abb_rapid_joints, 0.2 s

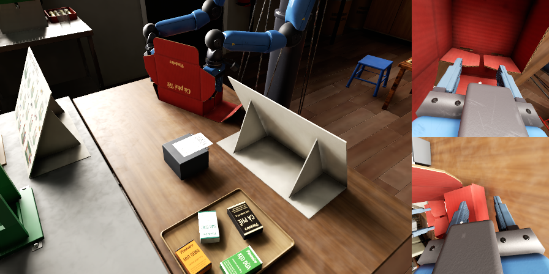R joints 14 13 71 45 -78 -32, 562 -180 83, 30 64 -70, 28 -77 -58, 51. L joints -19 3 96 0 -98 -51, 435 91 84, 1 0 -100, -94 -34 -1, 69. Torso joints 771. Base. Camera 1074 910 676, -46 -63 -63, -81 59 0
T_ROB_R: MoveAbsJ [14.5,13.1,70.8,45.4,-78.3,-32.2], vmax, fine, tool0;
T_ROB_R: g_MoveTo 51.4;
T_ROB_L: MoveAbsJ [-19.4,3.1,95.7,-0.1,-98.4,-50.8], vmax, fine, tool0;
T_ROB_L: g_MoveTo 69.0;
Set_torso [771.1];
Set_base [0.0,0.0,0.0];

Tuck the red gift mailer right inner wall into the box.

T_ROB_R: MoveAbsJ [11.3,9.7,75.1,45.5,-75.8,-29.6], vmax, fine, tool0;
T_ROB_R: g_MoveTo 51.2;
T_ROB_L: MoveAbsJ [-19.5,2.8,94.6,0.0,-97.4,-50.6], vmax, fine, tool0;
T_ROB_L: g_MoveTo 70.4;
Set_torso [770.3];
Set_base [-0.1,0.0,0.0];
